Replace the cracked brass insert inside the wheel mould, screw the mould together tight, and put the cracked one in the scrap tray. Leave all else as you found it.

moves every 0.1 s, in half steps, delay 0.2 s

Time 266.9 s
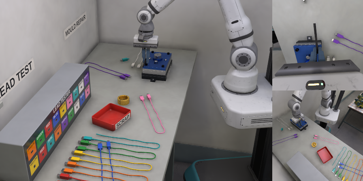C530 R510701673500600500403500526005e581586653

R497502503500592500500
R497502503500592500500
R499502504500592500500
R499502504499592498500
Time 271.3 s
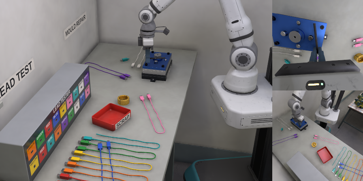C530 R512701675500600500502500400005e582585653

R498476500500450500500
R496492501500420500500
R493502503500400500500
R493502503500394500500
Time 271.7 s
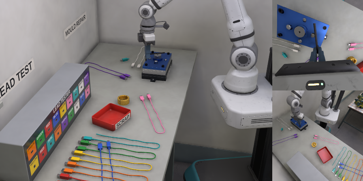C530 R512696675500600500526500404005e585584652

R494500501500392500500
R494502501500390502500
R494502501498390501500
R494502501498392500500
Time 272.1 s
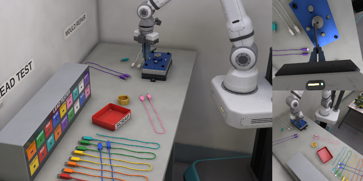C530 R510696675500600500586500448005e584585653

R493502503500392500500
R493500503500390500500
R494500501500390502500
R494500501500392502500
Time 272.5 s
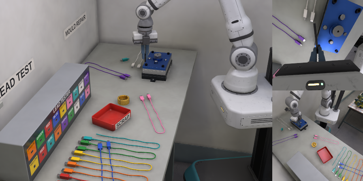C530 R509697675500600499597500524005e582585653

R496502501500400500500
R495500503500410500500
R496502501500432500500
R498500500500454500500
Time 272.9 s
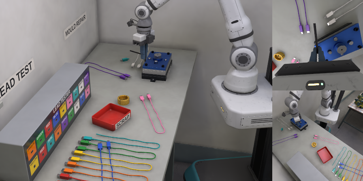C530 R508697675500600500556500583005e581586653

R500500500500476500500
hold
hold
hold
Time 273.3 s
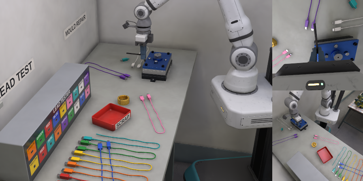C530 R507697676500600500529500596005e580586654

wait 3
R503504497500478500500
R507510496500456502500
R507512496500452502500
R507510497500462500500
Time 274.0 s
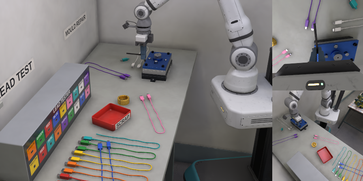C530 R507698675500600499524500597005e580586654

R502506499500480500500
hold
R502498500500500500500
hold
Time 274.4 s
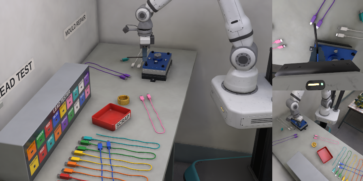C530 R509700675500600499497501600005e580586654

R500500500
hold
hold
hold
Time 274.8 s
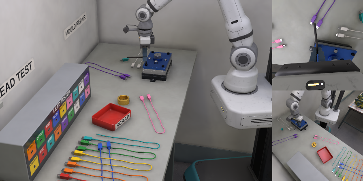C530 R509700675500600499497501600005e580586654

hold
R500502500
R500508500
R500512500
R500508500
hold
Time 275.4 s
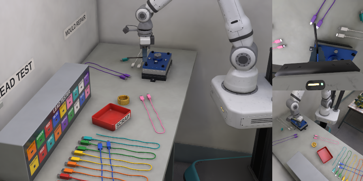C530 R509701675500600499497501600005e580586654

hold
R500500500500516500500
R501500502500536500500
R501500502500562500500
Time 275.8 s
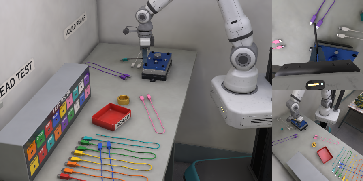C530 R509702675500600499497501600005e579587654

R501500504500576500500
R500500498500478500500
hold
R500500498498470500500
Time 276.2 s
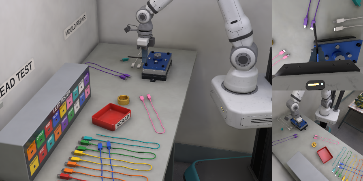C530 R509702675500600500534500594005e580586654

hold
hold
R500500502500524500500
R501500502500550500500
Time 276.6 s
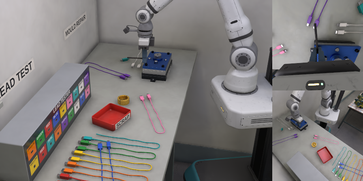C530 R509702675500600499512501599005e580586654

R501500504500564500500
R501500502500562500500
R501500502500544500500
hold
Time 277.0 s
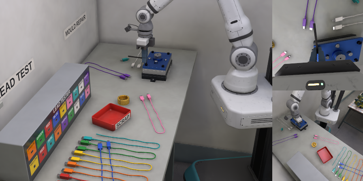C530 R509702675499600500539500592005e580586654

hold
R500500500498504500500
hold
R500500500498502500500
R500498500498486500500
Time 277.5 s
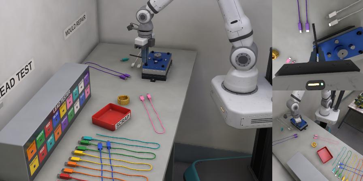C530 R509702676500600501554500584005e580586654

R499498498498470500500
R499498498498474500500
R500498500500488500500
R500494500
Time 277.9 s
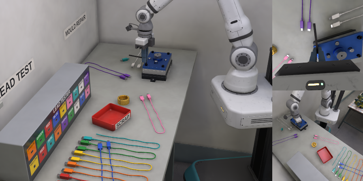C530 R509702676500600500543500590005e580586654

R500486500500498502500
R501474504500490500500
R505468512500476500500
R512478529500442500500
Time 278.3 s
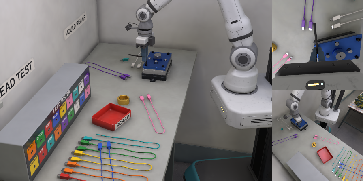C530 R509700676499600499540501592005e580586654

R516492547500410500500
R519500558500390500500
R521502560500382500500
R523502561500380500500
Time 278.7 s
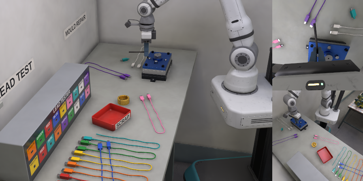C530 R511696683500600499493501600005e583585655

R523502561500380500500
R521504560500380500500
R521502558502382500500
R520502556501386502500
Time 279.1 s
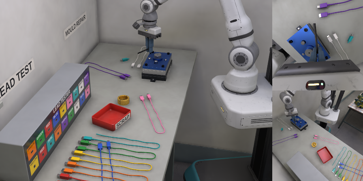C530 R516697695501600499420501560005e584586659

R519502552500396502500
R513502540500422500500
R509500525500448500500
R504500511500472500500
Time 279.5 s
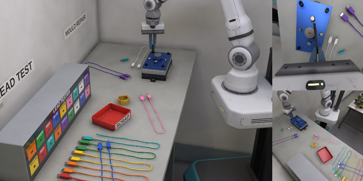C530 R520697707500600500401500487005e584587664

R503500505
hold
hold
hold
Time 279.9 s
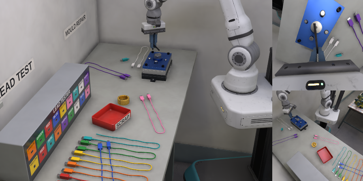C530 R521697709500600500404500470005e584587665

hold
hold
R499508504
R500516510
R500514508
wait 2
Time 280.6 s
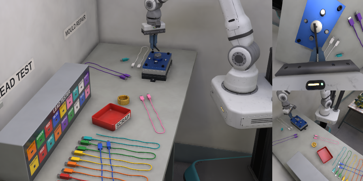C530 R520699710500600500404500471005e583588666

hold
hold
R500500500
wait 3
R500500500
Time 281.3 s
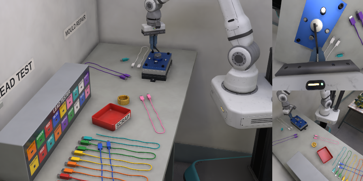C530 R520700710500600500404500471005e583588667

R500502500
R500504500
R500508500
R500510500
R500510500
hold
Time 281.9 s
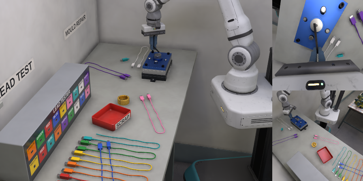C530 R520701710500600500404500471005e582588667

hold
R500502500500516500500
R498502500500538500500
R496502499500562500500
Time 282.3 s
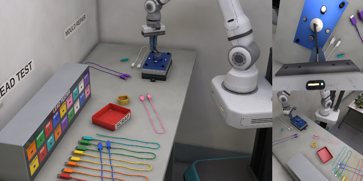C530 R520701710500600500404500472005e582588667

R496502499500578500500
R496502501500586500500
R496502501500588500500
R496502501500590500500
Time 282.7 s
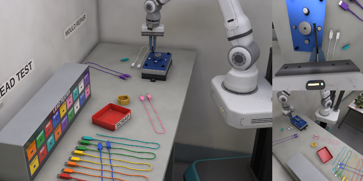C530 R520702710500600500401500517005e582588667

R498502501500590500500
R497502503498590500500
R497502503498588500500
R499502504499588498500
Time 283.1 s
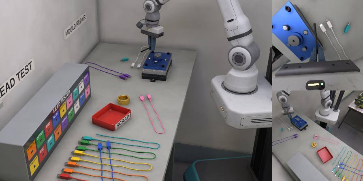C530 R519702711499600501431499572005e581589668

R499502504500590500500
R501502504500590500500
R501502502500590500500
R501502502498588500500
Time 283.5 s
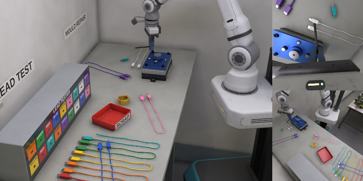C530 R518702712500600500487500599005e580589668

R501502502500588500500
R503502503500588500500
R504502501498590500500
R504502501498590500500
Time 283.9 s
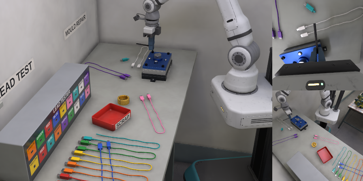C530 R518702713500600501548499588005e580589669

R504502501500590500500
R504502499500588500500
R504502499498588500500
R505502497498588500500
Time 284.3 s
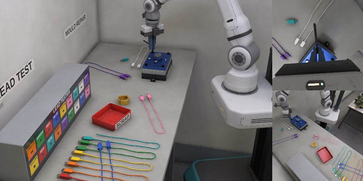C530 R519702714500600501591500541005e581589669

R505502497500590500500
R505502497500590500500
R505502497498590500500
R503502495498590500500
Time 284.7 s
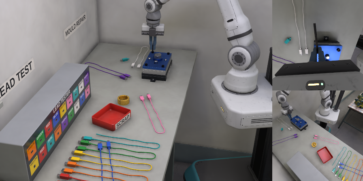C530 R520702714500600501598500480005e581589669

R498500500500474500500
hold
hold
R500500500500496500500
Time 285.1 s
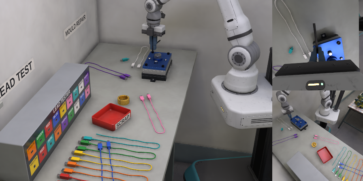C530 R521702714500600501593500463005e581589669

hold
R500500500500508500500
R502500499500532500500
R502500499500554500500
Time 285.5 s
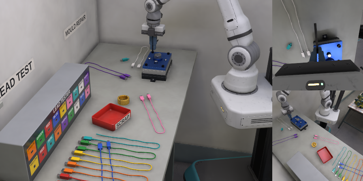C530 R521702714500600501594500467005e581589669

R502500499500564500500
R502500499500558500500
R502500499500534500500
hold
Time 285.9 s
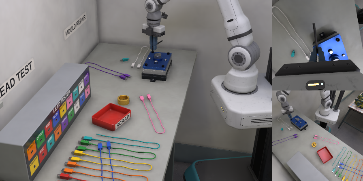C530 R521702714501600500577500436005e582589669

hold
R500500500501486502500
R498500501501470502500
R498500501500474500500
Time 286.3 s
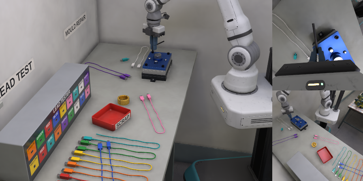C530 R521702713501600500572500430005e582589669

R500498500
R500492500
R500484500500498500500
R500472498500492500500
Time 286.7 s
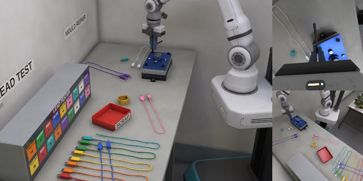C530 R521702714500600500581500441005e582589669

R501464494500480500500
R505470481500448500500
R507486469500414500500
R509496461500394500500
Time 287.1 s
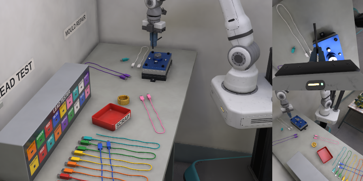C530 R521696713500600501587500450005e584587667

R509498461498386500500
R511498462498384500500
R511500462498382500500
R512500460500382500500
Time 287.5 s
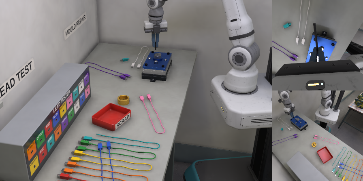C530 R523695705500600501597500524005e587585662

R512498460500382500500
R510498459498382500500
R510498459498382500500
R510500459498382500500
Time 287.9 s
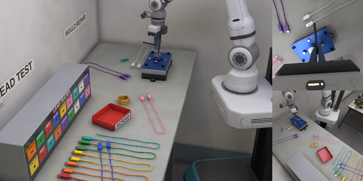C530 R526695697500600501547499588005e591583658

R512498460500382502500
R512498460500382502500
R511498462500382500500
R509500461500382500500
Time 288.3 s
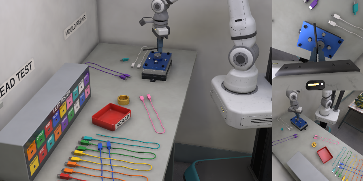C530 R528694688499600500465500594005e595582654

R510500459498382500500
R512498460498382500500
R511498462500382500500
R512500460500382500500
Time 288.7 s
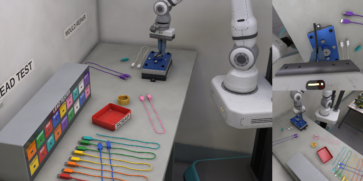C530 R530694680500600500406500535005e598581651

R510498459500384500500
R509500463498390500500
R507502469498402500500
R505512479498434501500
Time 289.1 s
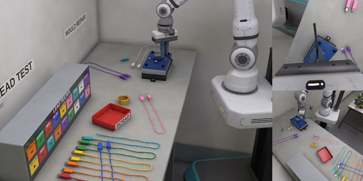C530 R532694671500600501411501454005e602580648

R505520489500466502500
R503516497
R500506500
hold
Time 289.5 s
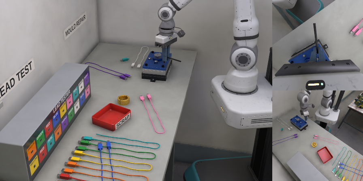C530 R533697668500600500437500422005e602580647

R500500500
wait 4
R495508505500498498500
R490516508
R492514506
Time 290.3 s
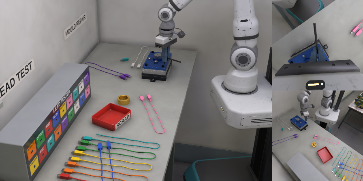C530 R533697668500600500437500422005e602580647

hold
R500500500
hold
hold
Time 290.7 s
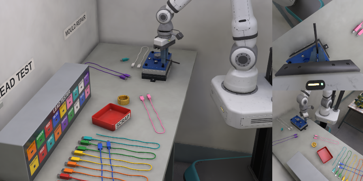C530 R532700669501600500438501422005e599580648

hold
hold
hold
hold
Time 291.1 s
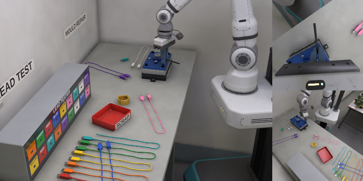C530 R532700669500600500438501422005e599580648

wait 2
R500502500
R500508500
R502512500
hold
R500504500
hold
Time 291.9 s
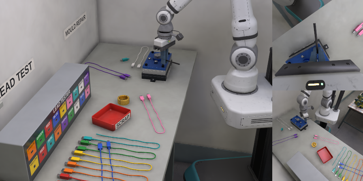C530 R532701669500600500438501422005e598580648

hold
R500500500500518500500
R499500498500538500500
R499500498500560500500
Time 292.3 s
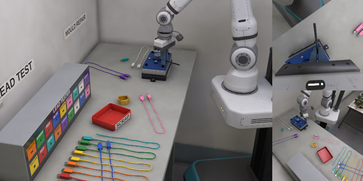C530 R532702669500600500437501422005e597581648

R497500497500576500500
R496500499500586500500
R496500499500588500500
R496500499500588500500
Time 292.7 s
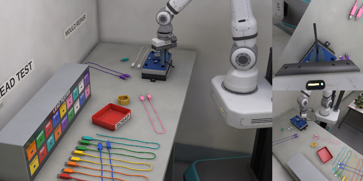C530 R531702668500600500409500459005e597581648

R496500501500588498500
R498500501500588498500
R498500501500588498500
R497500503500588500500
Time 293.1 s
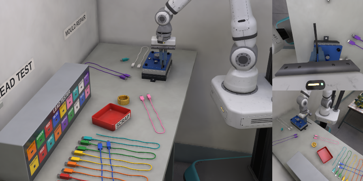C530 R530702668500600500402500521005e596581648

R497500503500588500500
R499500504500586498500
R499500504500586498500
R501500504500588498500
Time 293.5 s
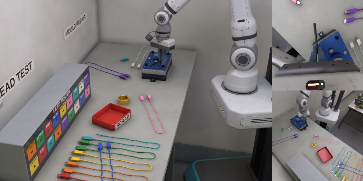C530 R529702669500600499433500574005e596581649

R501500504500588500500
R501500504500588498500
R503500505500588498500
R503500503500588498500
